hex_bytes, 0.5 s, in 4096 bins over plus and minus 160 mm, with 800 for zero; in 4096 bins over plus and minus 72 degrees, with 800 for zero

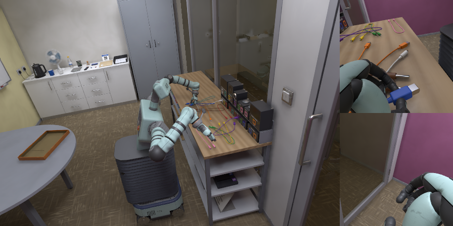R 152 769 1004, 51 85 14, 27 0 -96, 15, tips 14 20 90, 14 59 92, 6 36 62. L 82 980 1831, -52 82 -24, -42 0 91, 4, tips 15 -28 91, 15 -50 93, 5 -38 53. Base. Camera 1013, -7 49 87, 99 13 0

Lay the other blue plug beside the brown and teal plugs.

800800800800800800CF280080080080080080080080080078C8E296E7B07F987BFFF800800800800800800800800800800800800
